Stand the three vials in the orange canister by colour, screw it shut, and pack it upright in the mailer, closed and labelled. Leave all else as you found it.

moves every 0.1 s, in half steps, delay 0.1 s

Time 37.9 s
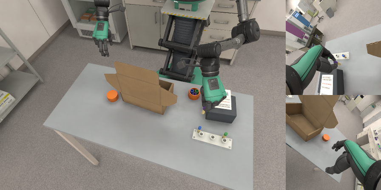C553 R442646436500600500481500402073t515502625i524591625m506591625r490540566l478539559e432616542 L547655348500600499486501599000t515463624i516441625m506455563r490457556l478458551e606633427

L492520609
L496522604
L501524593
L503528572
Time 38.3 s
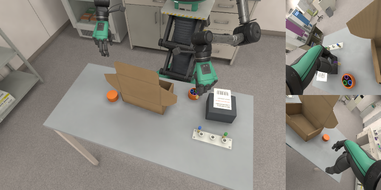C553 R442646436500600500481500402073t515502625i524591625m506591625r490540566l478539559e432617542 L546659369500600499486501599000t515463624i516441625m506455563r490457556l478458551e612640435

L503530545
L502524520
L500514507
hold
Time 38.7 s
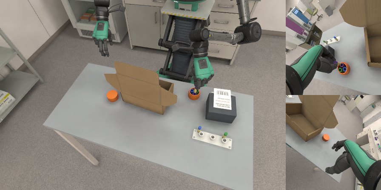C553 R442646436500600500481500402073t515502625i524591625m506591625r490540566l478539559e432617542 L546664380500600500486500599000t515463624i516441625m506455563r490457556l478458551e616644441

hold
hold
L500508500
L502516499
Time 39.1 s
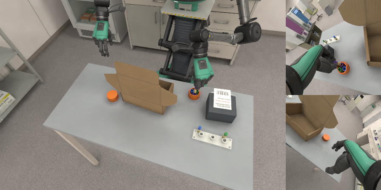C553 R442646436500600500481500402073t515502625i524591625m506591625r490540566l478539559e432617542 L546665380500600500486500599000t515463624i516441625m506455563r490457556l478458551e616644441

L500522500
L500520500
L500514500
hold
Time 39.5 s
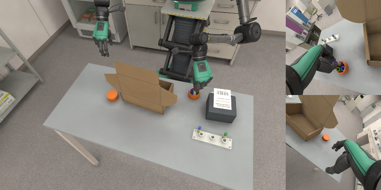C553 R442646436500600500481500402073t515502625i524591625m506591625r490540566l478539559e432617542 L546669380500600500486500599000t515463624i516441625m506455563r490457556l478458551e616645442

Lt502490497i501510497
L500498500
hold
hold
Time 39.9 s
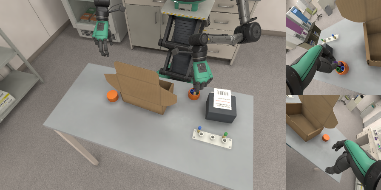C553 R442646436500600500481500402073t515502625i524591625m506591625r490540566l478539559e432617542 L546669380500600500486500599000t516463624i516441625m506455563r490457556l478458551e616645443

L500514500
L500526500
L501530502
L500520500
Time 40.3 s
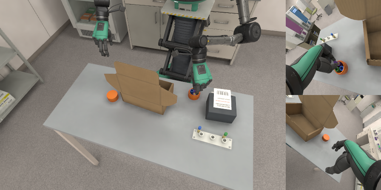C553 R442646436500600500481500402073t515502625i524591625m506591625r490540566l478539559e432617542 L546672380500600500486500599000t516463624i516441625m506455563r490457556l478458551e617645443

L500512500
hold
hold
hold
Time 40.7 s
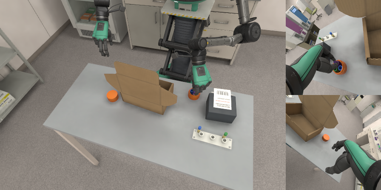C553 R442646436500600500481500402073t515502625i524591625m506591625r490540566l478539559e432617542 L546674380500600500486500599000t516463624i516441625m506455563r490457556l478458551e617646444

Lt501495498i501505498
Lt500499500i500501500
Lt500501500i500499500
Lt500502500i500498500
Lt500502500i500498500
Lt500503500i499497500
Lt500509500i499492500m500501504r500502504l501502502
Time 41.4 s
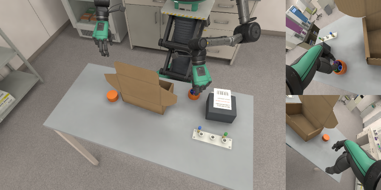C553 R442646436500600500481500402073t515502625i524591625m506591625r490540566l478539559e432617542 L546675380500600500486500599004t515466624i516438625m506455563r490457556l478458551e617646444

Lt500509500l500501503
Lm500501508r500502507l501502506
Lm500500505r500500504l500500504
Lr500500503
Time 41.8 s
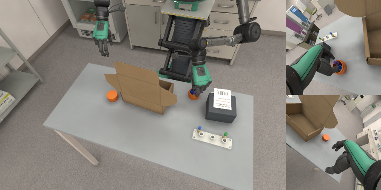C553 R442646436500600500481500402073t515502625i524591625m506591625r490540566l478539559e432617542 L546675380500600500486500599016t515475624i515431625m507457569r490459561l478460555e617646444

Lt500501500m500500502r500500502l500500502
Lm500500502r500500502
Lm500500502r500500502
Lm500500502r500500502l500500501
Lm500500502
L502484496r500501501e503492490
L506458488l501501501
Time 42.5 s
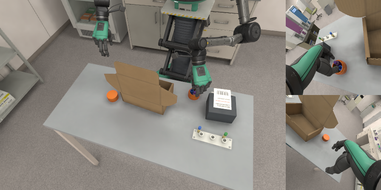C553 R442646436500600500481500402073t515502625i524591625m506591625r490540566l478539559e432617542 L546674380500600500486500599017t515476624i515431625m507457573r490459565l478460559e617646444

L515436467500496500500
L527432441500494500500
L535436418500490500500
L539446408500490500500
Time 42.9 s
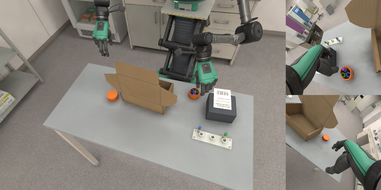C553 R442646436500600500481500402073t515502625i524591625m506591625r490540566l478539559e432616542 L550663372500600500484500599017t515476624i515431625m507457573r490460566l479461559e616642439

L540460402500488500500
L541476399500488500500
L541494396497486500500
L541510396497484500500
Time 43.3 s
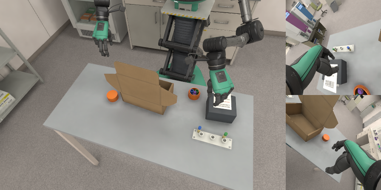C553 R442646436500600500481500402073t515502625i524591625m506591625r490540566l478539559e432616542 L558656352500600501476499597017t515476624i515431625m507457574r490460566l479461559e612636431

L539526400497484500500
L537540407498484501500
L533548419497486500500
L526544437497490500500
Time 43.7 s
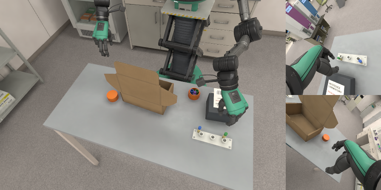C553 R442646436500600500481500402073t515502625i524591625m506591625r490540566l478539559e432616542 L565661332499600501465499594017t515476624i515431625m507457574r490460566l479461559e606630425

L516532461497494500500
L507516483497496500500
hold
hold
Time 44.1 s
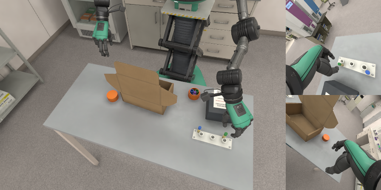C553 R442646436500600500481500402073t515502625i524591625m506591625r490540566l478539559e432616542 L568667325500600500461500592017t515476624i515431625m507457574r490460566l479461559e601627422

hold
L498518501
L495536504
L496542505
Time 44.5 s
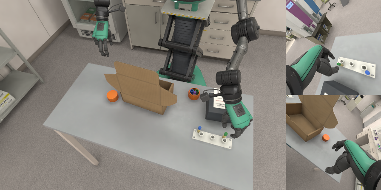C553 R442646436500600500481500402073t515502625i524591625m506591625r490540566l478539559e432616542 L568669325500600500461500592017t515476624i515431625m507457574r490460566l479461559e601627422

L498530501
L501516502
hold
hold
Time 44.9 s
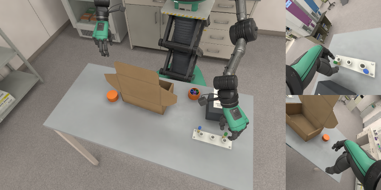C553 R442646436500600500481500402073t515502625i524591625m506591625r490540566l478539559e432616542 L567674326500600500461500592017t515476624i515431625m507457574r490460566l479461559e600629424

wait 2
Lt500497500i500502500
Lt500495500i500504500
Li500504500
Lt500496500i500504500
Lt500496500i500505500
